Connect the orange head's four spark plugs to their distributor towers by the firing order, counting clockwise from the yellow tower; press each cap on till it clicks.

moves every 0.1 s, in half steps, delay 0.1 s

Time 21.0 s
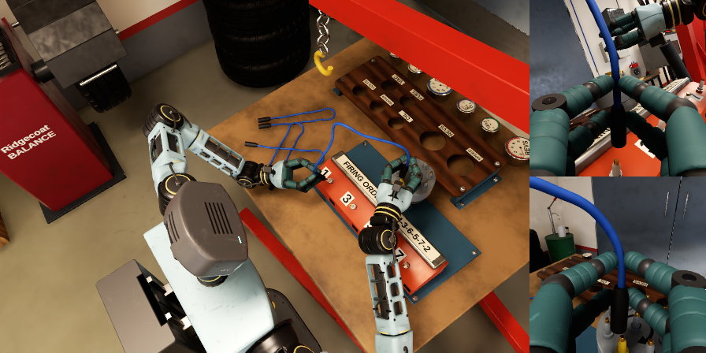C560 R559732389543500590590500457002t518494632i519512632m481513630r481490629e537759267 L501759401591466476488535407002t518508632i519489632m481488631r481513631e398725428

R501504499500502500500
R500500497
hold
hold
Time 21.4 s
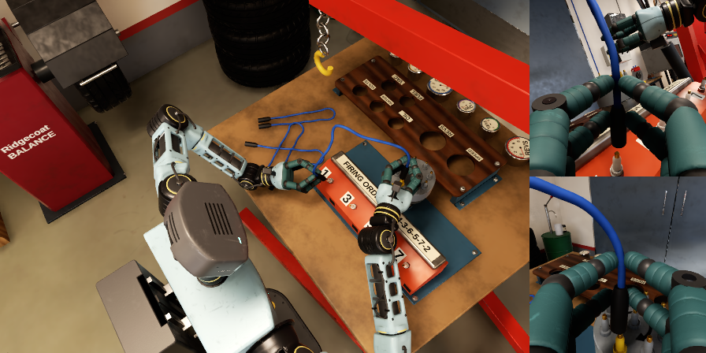C560 R560734389544500590590499456002t518494632i519512632m481513630r481490629e537760268 L501761401590464476489535407002t518508632i519489632m481488631r481513631e399726429

hold
L501498499
R501498496 L501498496
hold
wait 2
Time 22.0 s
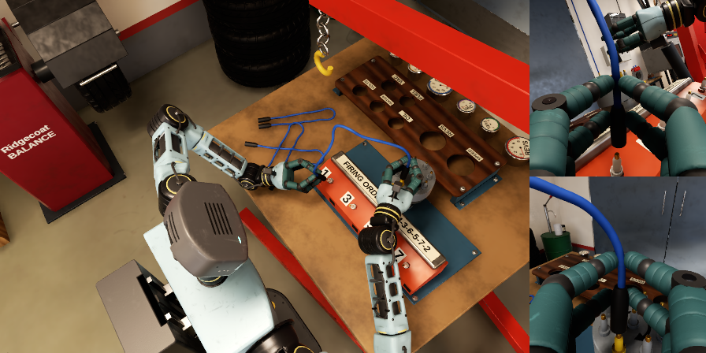C560 R560734389544500590590499456002t518494632i519512632m481513630r481490629e537760267 L502761401590464476489535407002t518508632i519489632m481488631r481513631e400726429

hold
R499500499501500499500 L500500500
R499506499503500497500 L501504501501500499500
R499510499504500496500 L503508503503500497500
R499512499504500496500 L503510503504498496500
R499512499504500493500 L503510503
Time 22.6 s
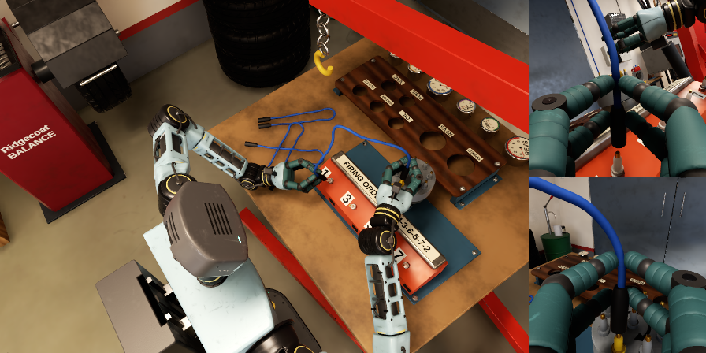C560 R560735389544499590590499456002t518494632i519512632m481513630r481490629e536761267 L502761401590464476489536407002t518508632i519489632m481488631r481513631e400727429

R497514500 L503510500504498499500
R497514500 L504510501
R499514499501500499500 L504512501501500499500
R500514497e497502497 L506512503
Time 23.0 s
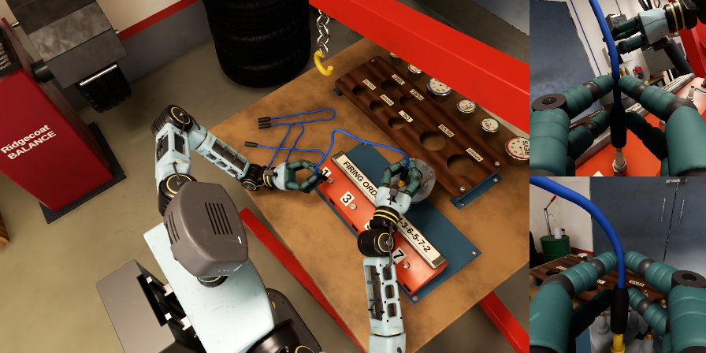C560 R560737389544496590590496456002t518494632i519512632m481513630r481490629e534763267 L503763402590463476491538408002t518508632i519489632m481488631r481513631e402728429

R500514497 L504510501
R500512497499500501500 L506510503500500503500
R499512499494500503500 L506510500500498506500
R500516500493500504500 L507510501502496510500
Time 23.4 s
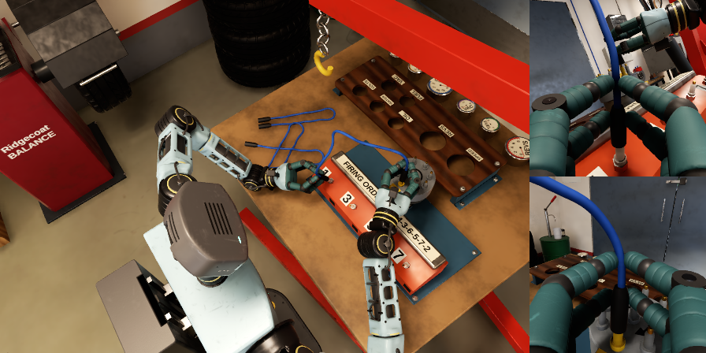C560 R560739389544495590590496456002t518494632i519512632m481513630r481490629e533764267 L504765403590463476491538408002t518508632i519489632m481488631r481513631e404729429

R501522501489500506500 L507512501503496511500
R503526500489500506500 L509510503503496511500
R503530500487500507500 L509512503502496510500
R503534500489500509500 L509512506500496511500
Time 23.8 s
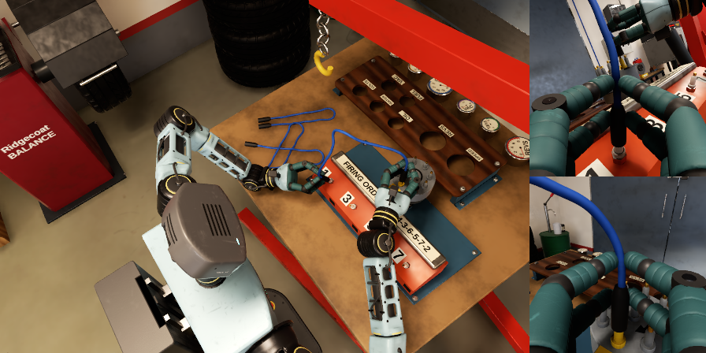C560 R560739389544499590590495456002t518494632i519512631m481514630r481490629e535762267 L505767403592468477490538408002t518508632i519489632m481488631r481513631e404729429

R504538501489500509500 L509514506500496511500
R504544501487502510500 L509516506500496511500
R506548503 L510516507
R506504503500500500500 L503500503499502499500
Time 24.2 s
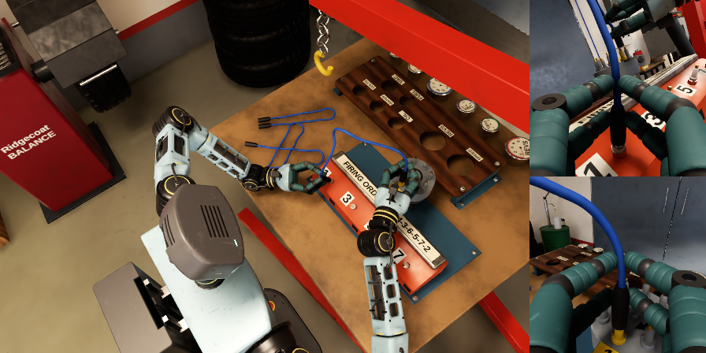C560 R559739389543502590590495457002t519494632i519512631m481514631r481491629e536760267 L506769403594473479490538408002t518508631i519489632m481488631r481513631e404729429

L501498501500502497500
hold
hold
hold
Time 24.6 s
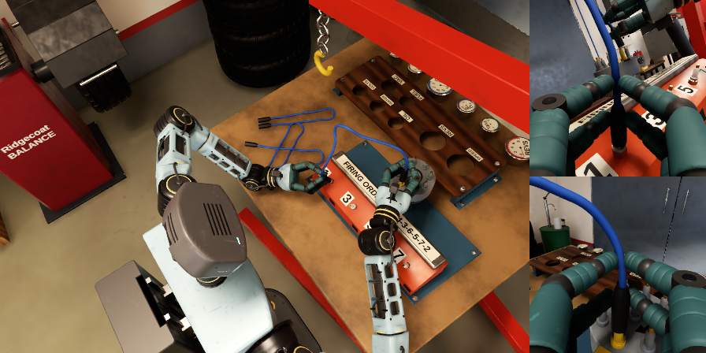C560 R560739390543502590590495457002t519494632i519512631m481513630r481492629e536761267 L506769404594472478490538408002t518508631i519489632m481488631r481513631e404729429

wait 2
L500500500
R501510496 L500502500
R501514496 L501504501
R500520497 L503506503
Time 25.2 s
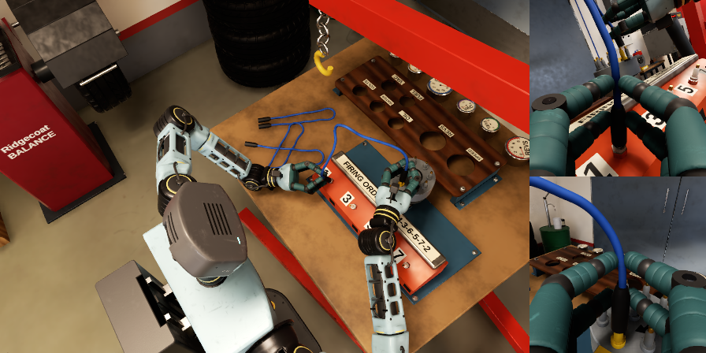C560 R560739390543502590590495457002t519494632i519512631m481513630r481492629e536761267 L506769404594472478490538408002t518508631i519489632m481488631r481513631e404729429

R500524497 L503508503
R503528497 L506510503
R504534499 L507512504
R506538500 L507514504
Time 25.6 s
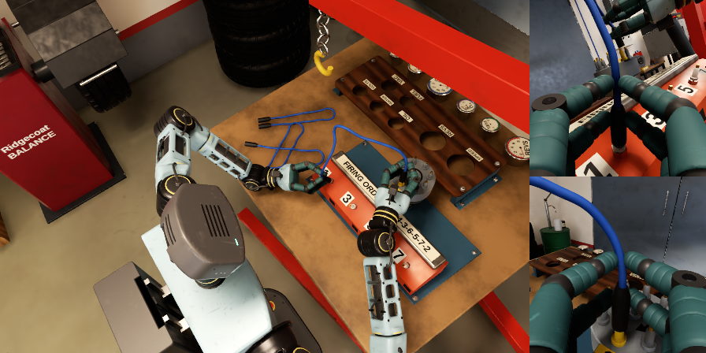C560 R559740390543500590590495457002t519494632i519512631m481513630r481492629e535762267 L506769404593472478490538408002t518508631i519489632m481488631r481513631e405729429

R506542500 L509514506
R507546501 L510516507
R507550501e491508492 L511516508
R509554503e491508492 L511518508
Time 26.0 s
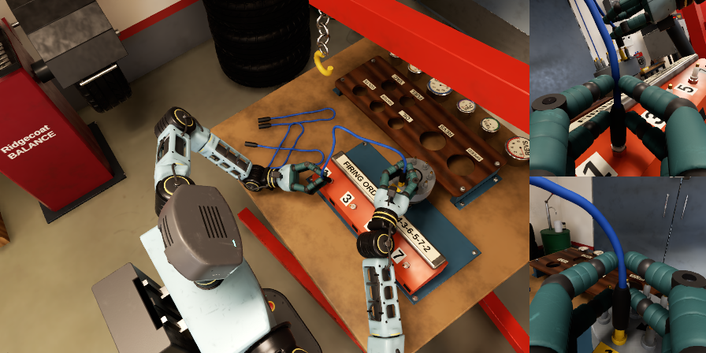C560 R559740389543499590590494457002t519494632i519512631m481513630r481492629e534762267 L506770404593471478491539408002t518508631i519489632m481488631r481513631e406730430

R509506506499500501500 L507504504
Ri500453458m500458463r500537466
L506502503
Rm500463467r500532471
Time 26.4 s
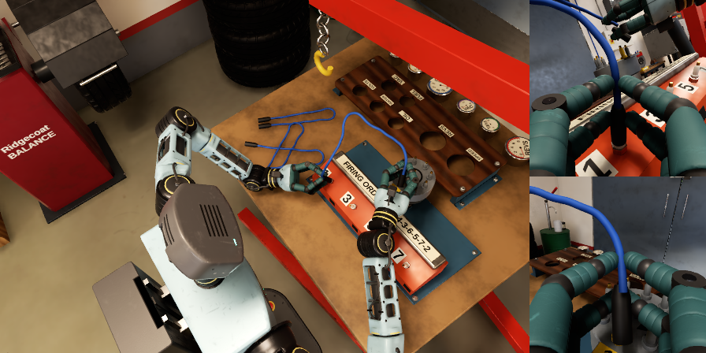C560 R560741390543499590590493457001t519494631i519512631m481506628r481498626e534763267 L507770404593471478490538408002t518508631i519489632m481488631r481513631e406730429

Rr500532470
R503500500m500462466
hold
Rm500462465
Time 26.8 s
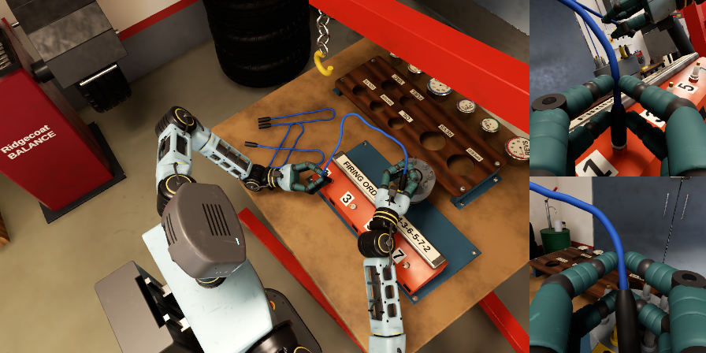C560 R560741390543499590590494457001t519494631i519512631m481507629r481498626e534762267 L507770404594472478490538408002t518508631i519489632m481488631r481513631e405730429

hold
hold
R498492490494498503500 L504504501
R493486479486496506500
R484494459472492512500
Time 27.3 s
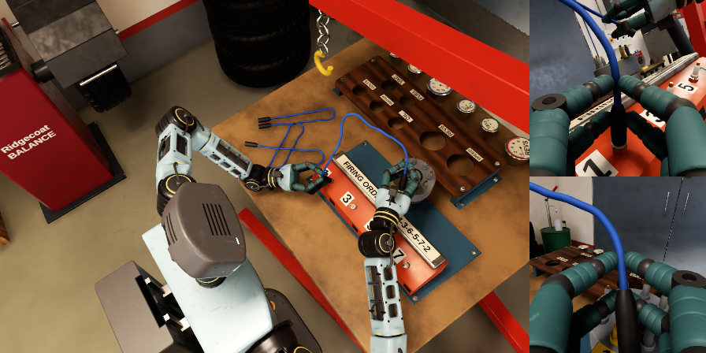C560 R560740389542501591590494458001t519494631i519512631m481507629r481498626e535762267 L507770404594472478490538408002t518508631i519489632m481488631r481513631e405729429

R478512442461488515500
R472532426448484519500
R466544414440480519500
R462554410434476520500
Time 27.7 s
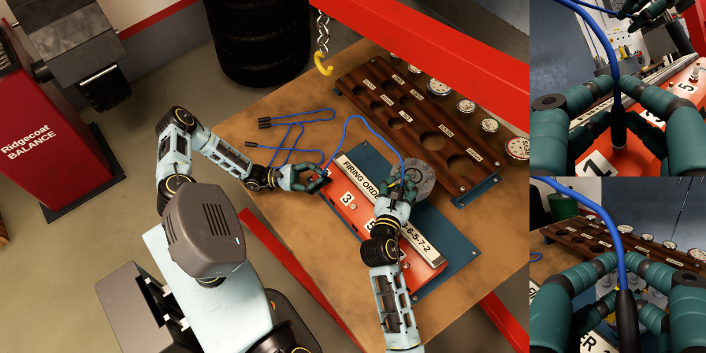C560 R555743380535525590594493466001t519494631i519512631m481507629r481498626e542751258 L507770404594472478490538408002t518508631i519489632m481488631r481513631e405729429

R460560409432474518500
R462564410432472518500
R462568413432470515500
R463570414431468514500
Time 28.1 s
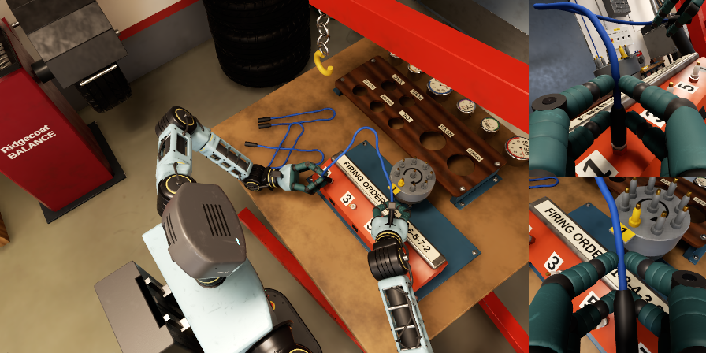C560 R548754364519561577598492482001t519494631i519512631m481507629r481498626e547738248 L507770404594472478490538408002t518508631i519489632m481488631r481513631e405730429

R462572416431468511500
R462576419431466505500
R462580421431464503500
R465580427434464500500
